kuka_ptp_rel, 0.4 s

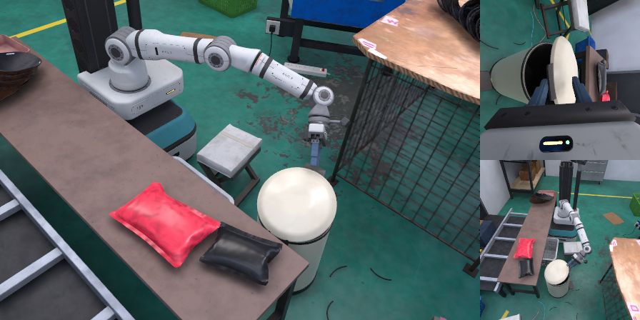R joints -21 74 32 -58 68 -159, 878 126 472, 48 -66 -58, 11 -61 79, 46. Torso joints 26. Camera 1297 -762 1403, -45 55 -70, 73 68 6

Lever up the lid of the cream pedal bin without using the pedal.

PTP_REL {A1 5.25, A2 -6.37, A3 -1.24, A4 11.84, A5 0.21, A6 -2.53}
GRIP(45.9)
